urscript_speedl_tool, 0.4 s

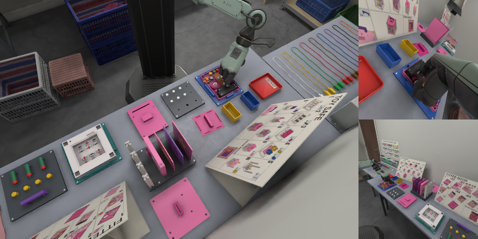R 242 741 578, 1 100 -1, -62 -1 -78, 0, tips 22 41 129, 25 66 130, 8 54 77, -13 51 68. Base. Camera 770, 1 89 45, 100 -1 0

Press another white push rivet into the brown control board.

speedl(in_tool([0.002, -0.002, -0.007, 0.00, 0.00, 0.00]), a=5)
rq_move(255)
set_thumb([0.000, 0.000, 0.000])
set_index([0.000, 0.000, 0.000])
set_middle([0.000, 0.000, 0.000])
set_ring([0.000, 0.000, 0.000])
set_base([0.000, 0.000, 0.000])
